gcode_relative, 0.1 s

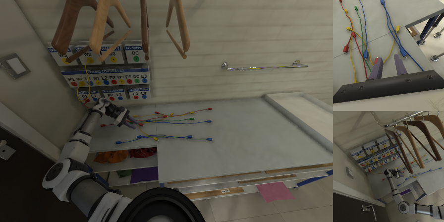R 747 144 61, -15 -70 -70, -98 22 -1, 32. Base. Camera 253 -9 609, 74 -8 -67, -11 -99 0

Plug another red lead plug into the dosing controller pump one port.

G91 G1 X7.1 Y0.1 Z-1.4
